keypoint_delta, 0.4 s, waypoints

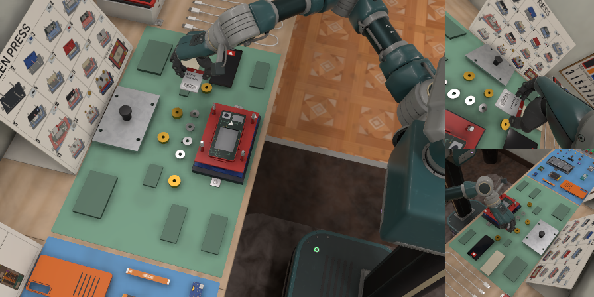R -55 939 747, 0 100 8, -97 -2 25, 41, tips 15 15 124, 24 71 126, 6 71 125, -10 42 56, -22 42 51. Base. Camera 1051, 2 87 49, 100 -2 0

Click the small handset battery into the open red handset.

R558511383495493539524494531t501517497i499491498m500493498r500500500l500500500 B500500500
